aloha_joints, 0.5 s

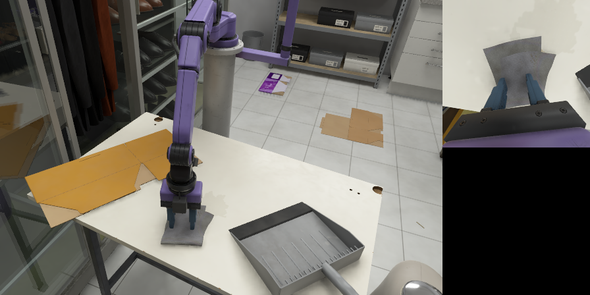R joints 0 -16 84 58 0 38 -2, 593 138 14, 0 0 -100, -32 95 0, 42. Camera 1128 413 677, -77 -26 -58, -36 93 5
[-0.005, -0.285, 1.464, 1.010, 0.002, 0.667, -0.037, 0.44]

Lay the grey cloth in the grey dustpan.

[0.088, -0.277, 1.411, 1.160, 0.001, 0.569, -0.138, 0.44]
